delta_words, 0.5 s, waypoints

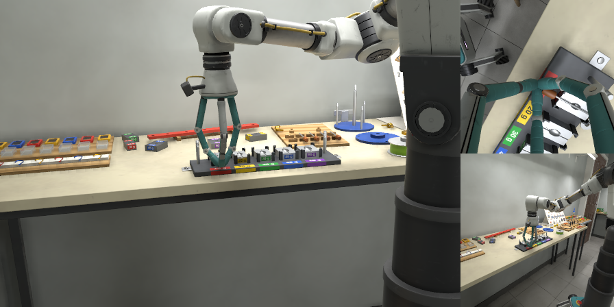R -30 308 1042, 0 100 0, -19 0 98, 0, tips 0 -4 200, 5 3 200, -6 3 200. Base. Camera 342, -1 27 96, 100 3 0

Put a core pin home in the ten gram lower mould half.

R left 1 away 6 tipaway 0t500504498i495498498m506498498 B500500500
